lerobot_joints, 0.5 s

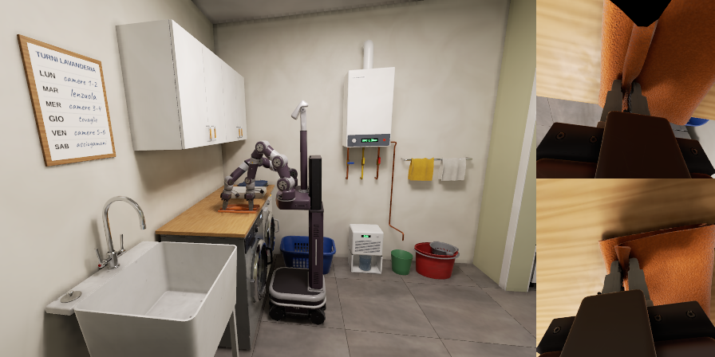R joints -34 59 0 68 -11 42 41, 552 107 906, 24 0 -97, 1 -100 0, 13. L joints -17 15 25 121 1 19 16, 340 104 905, 0 -1 -100, 0 -100 1, 14. Torso joints 698. Base. Camera -97 1814 1484, 17 -97 -19, -99 -16 -3
{"right_j1.pos": -33.9, "right_j2.pos": 58.5, "right_j3.pos": -0.3, "right_j4.pos": 68.4, "right_j5.pos": -11.3, "right_j6.pos": 42.0, "right_j7.pos": 41.2, "right_grip.pos": 13, "left_j1.pos": -16.9, "left_j2.pos": 14.8, "left_j3.pos": 25.0, "left_j4.pos": 121.2, "left_j5.pos": 0.8, "left_j6.pos": 18.6, "left_j7.pos": 16.1, "left_grip.pos": 15, "t1.pos": 697.6, "forward.pos": 0.0, "left.pos": 0.0, "turn_left.pos": 0.0}

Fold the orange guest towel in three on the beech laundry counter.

{"right_j1.pos": -33.9, "right_j2.pos": 57.7, "right_j3.pos": -0.2, "right_j4.pos": 69.0, "right_j5.pos": -11.4, "right_j6.pos": 41.7, "right_j7.pos": 41.4, "right_grip.pos": 28, "left_j1.pos": -17.2, "left_j2.pos": 14.3, "left_j3.pos": 24.6, "left_j4.pos": 121.4, "left_j5.pos": 0.2, "left_j6.pos": 19.3, "left_j7.pos": 16.5, "left_grip.pos": 27, "t1.pos": 697.6, "forward.pos": 0.0, "left.pos": 0.0, "turn_left.pos": 0.0}
